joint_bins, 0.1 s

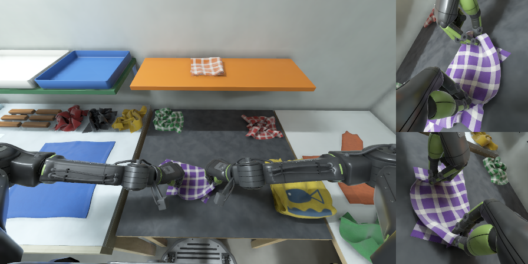R joints 68 42 -106 126 26 -54 60, 350 -53 31, 0 0 -100, 71 70 0, 0, tips 16 40 125, 25 50 125, 8 51 126, -10 43 56, -22 41 51. L joints 69 49 -110 127 25 -46 55, 341 92 16, -1 2 -100, -67 74 2, 0, tips 15 -46 125, 23 -50 126, 6 -47 125, -10 -40 60, -21 -40 54. Torso joints 464. Base. Camera 101 2 610, 66 1 -75, 2 -100 0

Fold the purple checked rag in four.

128 128 128 128 128 128 128 0 128 128 128 128 128 128 128 128 128 128 128 128 128 128 128 130 129 128 130 130 127 127 0 127 144 133 131 115 132 130 115 132 129 128 130 128 128 130 128 128 128 128
